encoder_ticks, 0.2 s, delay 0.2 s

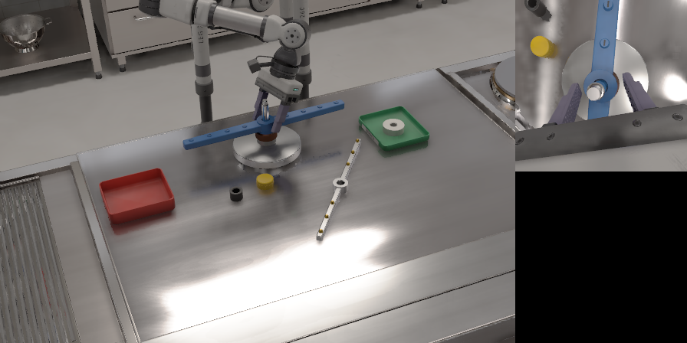R joints 54 107 -90 120 -96 96 123, 703 -33 80, 22 -37 -90, -85 -53 1, 62. Torso joints 637. Camera 2325 -223 1152, -80 8 -60, 13 99 -4
2667,3266,1029,3411,958,3143,3446,62,637

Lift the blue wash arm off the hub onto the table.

2666,3266,1029,3410,957,3142,3446,30,637
